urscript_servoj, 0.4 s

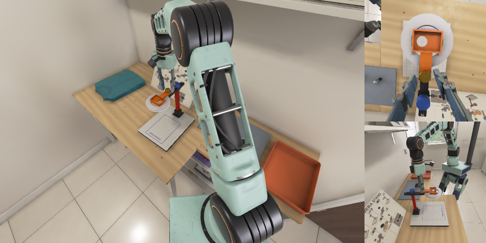R joints -19 40 -5 69 3 72 36, 605 169 292, 0 0 -100, 37 93 0, 42. Torso joints 382. Base. Camera -4 130 753, 63 -4 -78, -6 -100 0
servoj([-0.3346, 0.6993, -0.0860, 1.1977, 0.0608, 1.2504, 0.6301])
rq_move(177)
set_torso([0.382])
set_base([0.000, 0.000, 0.0000])

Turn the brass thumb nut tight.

servoj([-0.3390, 0.6947, -0.0864, 1.2089, 0.0612, 1.2442, 0.6345])
rq_move(251)
